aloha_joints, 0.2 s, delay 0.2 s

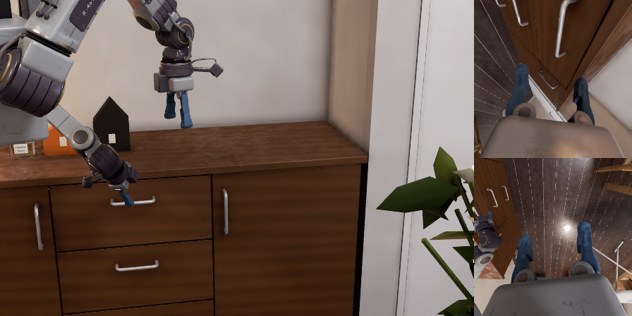R joints 149 -1 35 108 23 -42 16, 361 -72 1065, 0 0 -100, 0 -100 0, 72. L joints 35 51 94 99 1 76 -139, 375 309 772, 53 48 -70, 39 60 70, 72. Torso joints 532. Base. Camera -160 -1303 1432, 45 83 -33, 88 -48 -1
[0.612, 0.889, 1.644, 1.722, 0.010, 1.330, -2.433, 1.00, 2.592, -0.022, 0.615, 1.886, 0.398, -0.740, 0.274, 1.00, 0.532, 0.000, 0.000, 0.000]

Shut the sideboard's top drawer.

done
